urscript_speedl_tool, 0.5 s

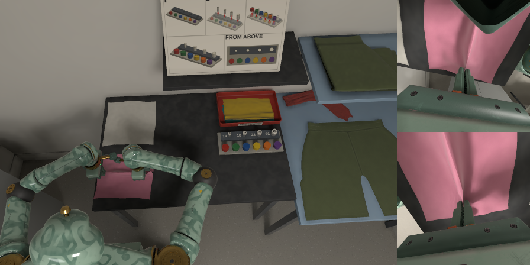R -248 1176 400, 0 100 0, -5 0 100, 3. L -420 1145 395, 1 100 0, 6 0 -100, 2. Base. Camera 1197, 0 89 46, 100 0 0

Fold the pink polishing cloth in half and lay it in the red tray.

speedl(in_tool([-0.002, 0.001, -0.040, -0.01, -0.02, 0.00]), a=5) # right
rq_move(241) # right
speedl(in_tool([-0.002, 0.003, -0.032, 0.00, 0.00, 0.00]), a=5) # left
rq_move(245) # left
set_base([0.000, 0.000, 0.000])
